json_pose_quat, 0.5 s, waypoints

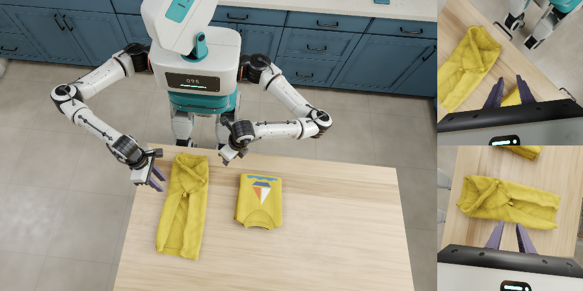R 508 -83 115, 16 29 -94, 98 2 18, 35. L 379 169 122, 0 -13 -99, -79 61 -8, 35. Base. Camera 771 170 1155, -40 -5 -92, -11 99 0
{"right": {"position": [0.508, -0.083, 0.115], "rotation": [0.040, -0.679, -0.715, -0.162], "gripper": 0.035}, "left": {"position": [0.379, 0.169, 0.122], "rotation": [0.028, 0.436, -0.898, 0.057], "gripper": 0.035}, "base": [0.000, 0.000, 0.000]}

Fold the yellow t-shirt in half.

{"right": {"position": [0.440, -0.089, 0.106], "rotation": [0.045, -0.430, -0.881, -0.192], "gripper": 0.038}, "left": {"position": [0.371, 0.119, 0.100], "rotation": [0.012, 0.255, -0.966, 0.041]}}
